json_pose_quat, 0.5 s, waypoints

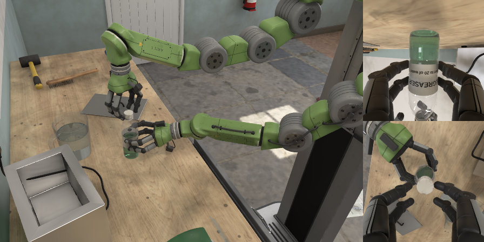R 686 -260 1088, 0 1 -100, 91 42 0, 40, tips 18 -28 146, 18 28 146, -18 28 147, -18 -28 147. L 681 -240 979, 89 -40 -24, 41 91 0, 48, tips 18 32 146, 18 -33 146, -18 -32 146, -18 33 146. Camera 871 586 1683, -34 -73 -60, -91 41 2
{"right": {"position": [0.686, -0.260, 1.088], "rotation": [0.004, -0.540, -0.842, -0.002], "gripper": 0.040, "thumb": [0.018, -0.028, 0.146], "index": [0.018, 0.028, 0.146], "middle": [-0.018, 0.028, 0.147], "ring": [-0.018, -0.028, 0.147]}, "left": {"position": [0.681, -0.240, 0.979], "rotation": [0.603, 0.163, 0.770, -0.129], "gripper": 0.048, "thumb": [0.018, 0.032, 0.146], "index": [0.018, -0.033, 0.146], "middle": [-0.018, -0.032, 0.146], "ring": [-0.018, 0.033, 0.146]}}

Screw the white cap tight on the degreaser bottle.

{"right": {"position": [0.699, -0.246, 1.089], "rotation": [0.001, 0.001, -1.000, -0.001], "gripper": 0.041, "middle": [-0.018, 0.027, 0.146], "ring": [-0.018, -0.028, 0.146]}, "left": {"position": [0.681, -0.240, 0.980], "gripper": 0.033, "thumb": [0.018, 0.013, 0.141], "index": [0.018, -0.006, 0.138], "middle": [-0.018, -0.005, 0.138], "ring": [-0.018, 0.004, 0.137]}}
